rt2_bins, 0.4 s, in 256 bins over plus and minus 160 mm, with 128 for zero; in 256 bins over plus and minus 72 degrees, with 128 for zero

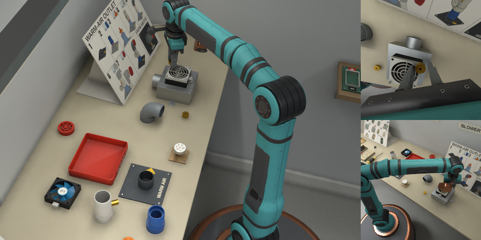R 506 -424 112, 0 0 -100, 49 -87 0, 34. Camera 187 1046 1326, 12 -69 -71, -96 -25 8

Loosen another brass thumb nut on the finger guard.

0 128 128 128 128 128 55 177
